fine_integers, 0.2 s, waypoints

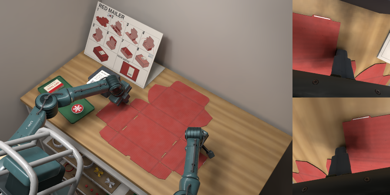R 697 -186 795, 38 1 -93, -93 0 -38, 0. L 701 241 795, 39 1 -92, 92 -1 39, 0. Base. Camera -123 -514 2141, 51 39 -76, 62 -78 1
69668,-18614,79474,-20095,19998,-3833,0,70106,24110,79475,20107,20027,4093,0,0,0,0

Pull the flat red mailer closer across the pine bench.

66924,-19497,79280,-20154,20073,-3770,24,67319,23186,79385,20207,20074,3978,24,-25,-7,-2
